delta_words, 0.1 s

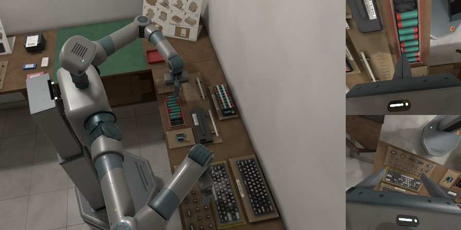R 59 1142 485, 0 100 0, -38 0 93, 128. L -27 1332 1150, -1 100 5, -98 0 -18, 0. Base. Camera 2191, -3 80 60, 100 4 0

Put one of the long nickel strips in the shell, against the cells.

R away 1 tipaway 0 L right 6 down 7 near 10 tipaway 0 B500500500
